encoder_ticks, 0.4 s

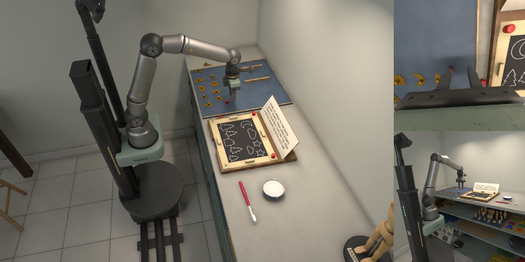R joints -3 17 -3 98 1 65 0, 528 9 74, 0 0 -100, 0 -100 0, 36. Torso joints 280. Base. Camera 232 -1123 1010, 6 70 -71, 98 -16 -8
2010,2237,2016,3165,2056,2789,2050,36,280,0,0,2048

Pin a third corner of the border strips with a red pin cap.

1979,2222,2030,3229,2053,2742,2094,36,280,0,0,2048
